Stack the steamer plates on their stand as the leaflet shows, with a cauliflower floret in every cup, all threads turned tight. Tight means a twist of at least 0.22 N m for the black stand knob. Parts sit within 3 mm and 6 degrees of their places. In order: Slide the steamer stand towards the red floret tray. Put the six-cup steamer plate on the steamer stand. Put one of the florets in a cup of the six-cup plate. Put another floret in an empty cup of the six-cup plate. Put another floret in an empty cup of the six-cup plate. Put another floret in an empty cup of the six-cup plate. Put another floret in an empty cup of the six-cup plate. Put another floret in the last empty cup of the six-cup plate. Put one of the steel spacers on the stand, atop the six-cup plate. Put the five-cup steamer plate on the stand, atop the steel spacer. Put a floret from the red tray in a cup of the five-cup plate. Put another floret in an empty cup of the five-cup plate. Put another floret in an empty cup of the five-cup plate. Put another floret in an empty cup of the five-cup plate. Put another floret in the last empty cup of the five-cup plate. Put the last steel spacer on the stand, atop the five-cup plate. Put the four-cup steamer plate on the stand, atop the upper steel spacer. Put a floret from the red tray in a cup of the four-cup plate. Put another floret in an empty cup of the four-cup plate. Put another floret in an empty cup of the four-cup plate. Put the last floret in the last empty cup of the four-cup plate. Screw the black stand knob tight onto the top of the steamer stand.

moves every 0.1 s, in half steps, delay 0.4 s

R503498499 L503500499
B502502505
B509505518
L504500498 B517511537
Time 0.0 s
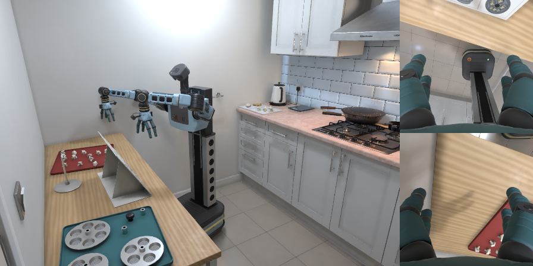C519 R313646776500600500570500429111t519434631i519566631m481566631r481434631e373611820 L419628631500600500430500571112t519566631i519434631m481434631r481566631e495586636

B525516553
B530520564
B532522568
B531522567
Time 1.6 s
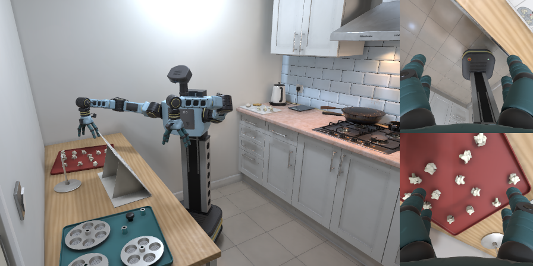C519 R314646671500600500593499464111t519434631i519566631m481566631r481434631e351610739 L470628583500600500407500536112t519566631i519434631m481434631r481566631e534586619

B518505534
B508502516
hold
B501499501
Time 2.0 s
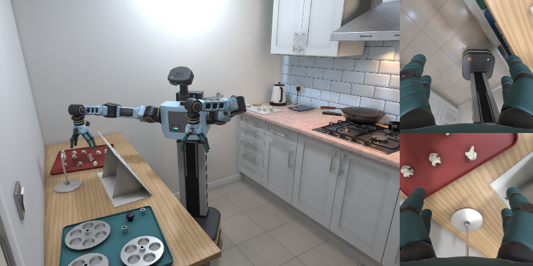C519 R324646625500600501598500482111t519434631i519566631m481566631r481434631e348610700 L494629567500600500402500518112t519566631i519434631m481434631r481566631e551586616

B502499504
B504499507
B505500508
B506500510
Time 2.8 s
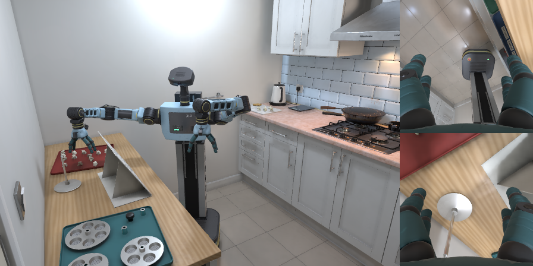C519 R329646611500600500599500488111t519434631i519566631m481566631r481434631e348610683 L502629564500600500401500512112t519566631i519434631m481434631r481566631e557586616

B510499517
B510499518
R503498503 B510499518
B510499519
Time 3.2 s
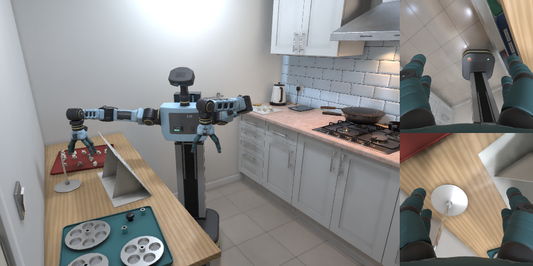C519 R332646603500600500600500492111t519434631i519566631m481566631r481434631e348610676 L507628562500600500400500508112t519566631i519434631m481434631r481566631e560586616

B510499518
B510499518
B510499518
B510499518
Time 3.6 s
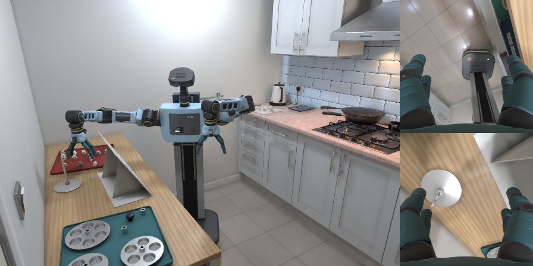C519 R336646591500600500600500497111t519434631i519566631m481566631r481434631e349610666 L513629560500600500400500503112t519566631i519434631m481434631r481566631e563586616

B509499517
B509499516
B508499515
B508500514
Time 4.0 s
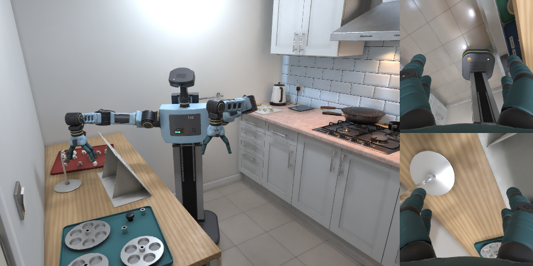C519 R341646580500600500600500502111t519434631i519566631m481566631r481434631e350611655 L519628558500600500400500498112t519566631i519434631m481434631r481566631e566586617

B507500512
B506500510
B505499509
B504499507
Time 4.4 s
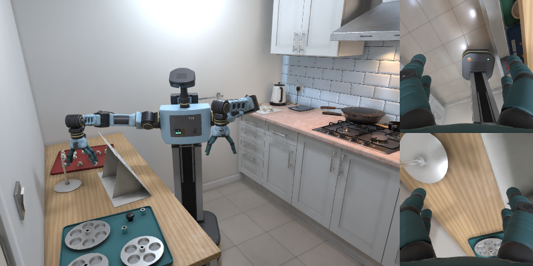C519 R345646571500600500600500507111t519434631i519566631m481566631r481434631e351611646 L524629556500600500400500493112t519566631i519434631m481434631r481566631e569586617

B503499505
hold
B500500501
B500500501
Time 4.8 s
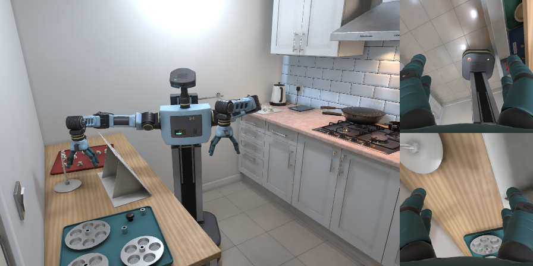C519 R349646565500600500600500510111t519434631i519566631m481566631r481434631e352611639 L528629555500600500400500490112t519566631i519434631m481434631r481566631e571586618

B501500503
B502500504
B503500505
B503500505
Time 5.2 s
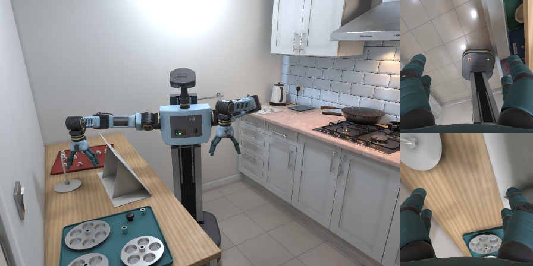C519 R349646563500600500599500510111t519434631i519566631m481566631r481434631e352611637 L529629555500600500401500490112t519566631i519434631m481434631r481566631e571586618

B504500506
B504500507
B505499509
B505499509
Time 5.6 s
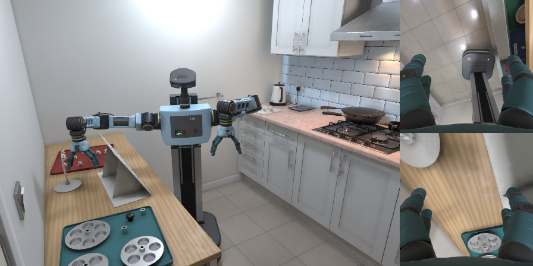C519 R351646561500600500599500511111t519434631i519566631m481566631r481434631e353611635 L530629555500600500401500489112t519566631i519434631m481434631r481566631e572586618

B505499509
B505500509
B505500509
B505500508
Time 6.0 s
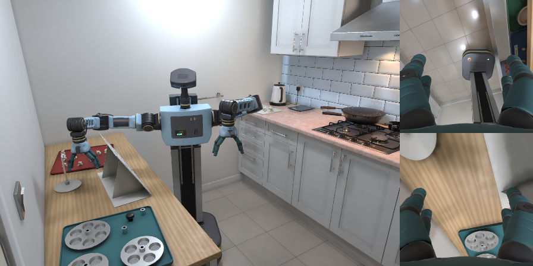C519 R353646557500600500599500514111t519434631i519566631m481566631r481434631e354611631 L533628554500600500401500486112t519566631i519434631m481434631r481566631e573586618

B504499508
B504499507
B503500507
B503500505
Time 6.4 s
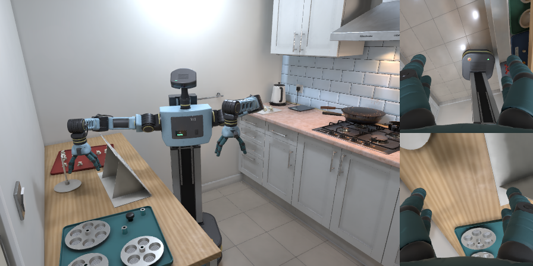C519 R356646552500600500599500516111t519434631i519566631m481566631r481434631e355611626 L536628554500600500401500484112t519566631i519434631m481434631r481566631e575586619

B502500504
B502500503
hold
hold
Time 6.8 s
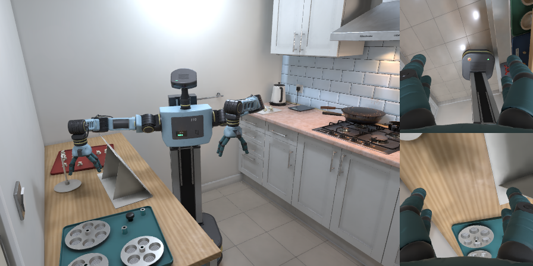C519 R359646548500600500598500518111t519434631i519566631m481566631r481434631e356611622 L538628554500600500402500482112t519566631i519434631m481434631r481566631e576586619

hold
hold
E497500
E481499
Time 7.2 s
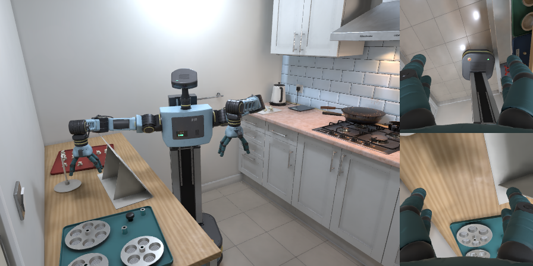C519 R360646546500600500598500519111t519434631i519566631m481566631r481434631e357611620 L540629553500600500402500481112t519566631i519434631m481434631r481566631e577586619

E452498
E417497
E386496
E364496
E356495
E363496
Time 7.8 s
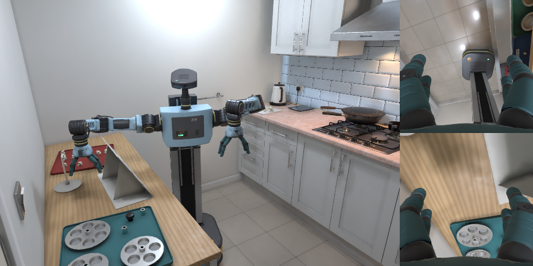C519 R360646546500600500598500519111t519434631i519566631m481566631r481434631e357611620 L540629553500600500402500481112t519566631i519434631m481434631r481566631e577586619

E384496
E417497
hold
hold
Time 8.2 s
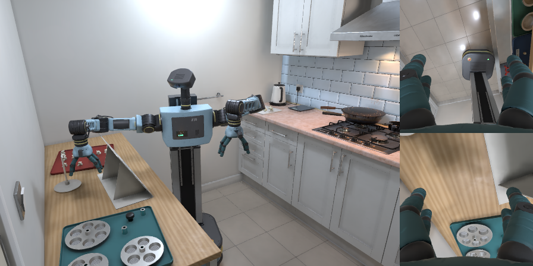C519 R360646546500600500598500519111t519434631i519566631m481566631r481434631e357611620 L540629553500600500402500481112t519566631i519434631m481434631r481566631e577586619

hold
hold
hold
hold
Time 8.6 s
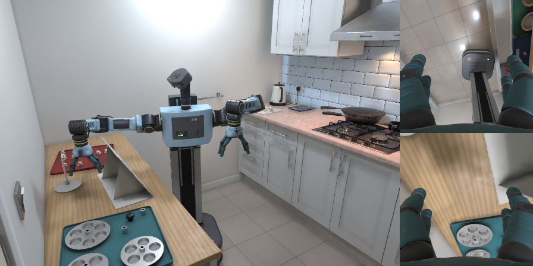C519 R360646546500600500598500519111t519434631i519566631m481566631r481434631e357611620 L540629553500600500402500481112t519566631i519434631m481434631r481566631e577586619

hold
R501496503 L501496503
R501486503e501484498 L501486503e498488499
R501470503e501468498 L501470503e498472499
R501450503e502452497 L501452503e498456499
R503434502e502442497 L502438504e497446498
R503430502e503438495 L503432502e497442498
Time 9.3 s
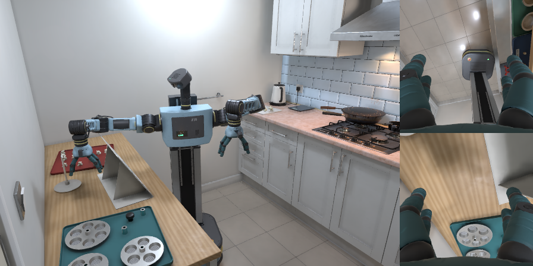C519 R360646546500600500598500519111t519434631i519566631m481566631r481434631e357611620 L540628553500600500402500481112t519566631i519434631m481434631r481566631e577586619

R502432504e502436497 L503432502e495440497
R502440504e501438498 L503440502e497442498
R501444503e501442498 L502444504e498444499
R502442504e501442498 L501444503e498446499
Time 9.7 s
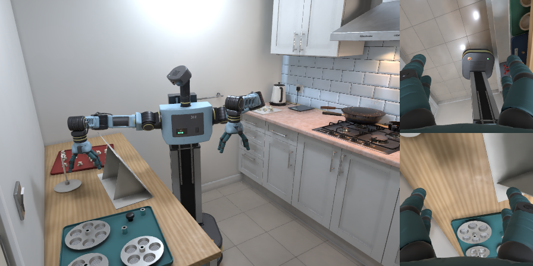C519 R360640546500600500598500519111t519434631i519566631m481566631r481434631e357605620 L539622553500600500402500481112t519566631i519434631m481434631r481566631e577581619

R502444504e501442498 L501446503e499446497
R502440504e501440498 L502442504e498444496
R502442504e501440498 L502444504e499444497
R501448503e501442498 L502448504e499444497
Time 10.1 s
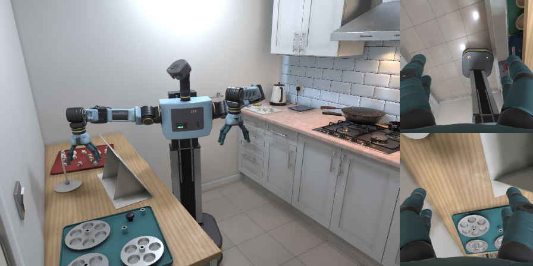C519 R360630546500600500598500519111t519434631i519566631m481566631r481434631e357596620 L539613553500600500402500481112t519566631i519434631m481434631r481566631e576572619

R501460503e500450500 L502460504e501452498
hold
R503488502
R503494502
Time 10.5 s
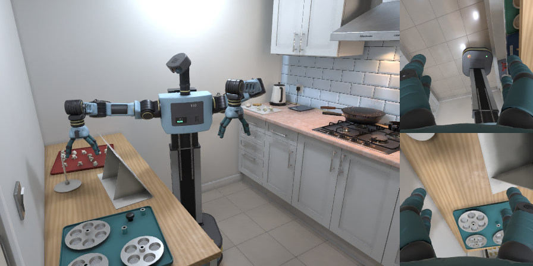C519 R360621546500600500598500519111t519434631i519566631m481566631r481434631e357587620 L539604553500600500402500481112t519566631i519434631m481434631r481566631e576563619

hold
hold
hold
R490520501488496497500t500508500i500492500m500492500r500508500
